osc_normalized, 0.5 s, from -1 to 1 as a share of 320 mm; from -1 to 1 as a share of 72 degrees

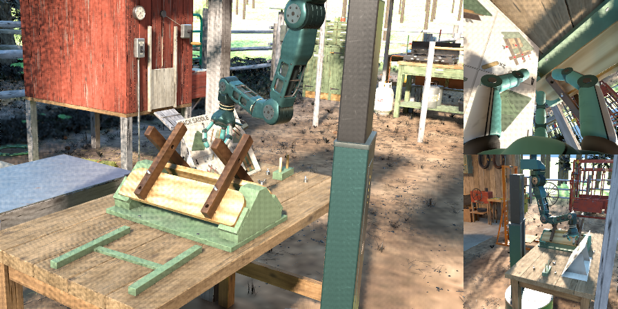R 419 -115 154, 9 50 -86, -12 87 48, 45, tips 0 -31 153, 27 15 152, -27 15 152. Base. Camera -316 1778 641, 32 -91 -25, -94 -34 4

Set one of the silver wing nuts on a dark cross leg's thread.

[-0.147, -0.388, -0.116, -0.151, 0.062, -0.094, 0.39, 0.000, 0.000, 0.000, 0.000, 0.000, 0.000, 0.000, 0.000, 0.000, 0.000, 0.000, 0.000]
